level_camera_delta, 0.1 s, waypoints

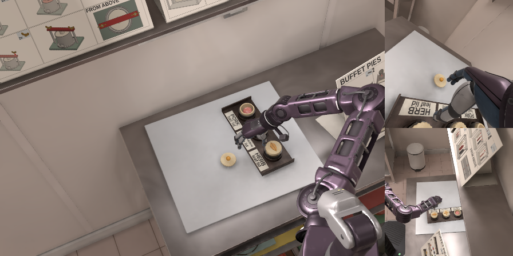R 87 1273 785, 0 100 0, -100 0 0, 69, tips 12 -2 104, 20 80 106, 6 81 106, -8 34 55, -18 33 49. Base. Camera 1374, -7 83 56, 100 9 0

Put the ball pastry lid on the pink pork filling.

R431511493501487500501t500500500i500500500m500500500r500500499l500500499 B500500500
